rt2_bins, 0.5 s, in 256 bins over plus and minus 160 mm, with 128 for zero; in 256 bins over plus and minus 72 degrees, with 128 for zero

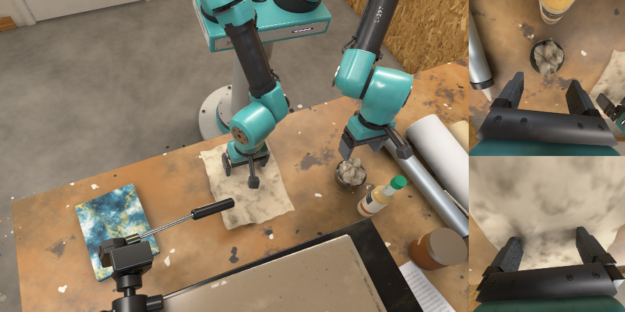R 656 -274 13, 0 0 -100, 2 -100 0, 94. L 742 -5 124, 18 0 -98, 0 -100 0, 75. Camera 1026 -462 804, -45 19 -88, 29 96 6

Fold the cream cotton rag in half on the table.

0 110 138 132 128 128 130 0 104 123 129 132 124 120 53
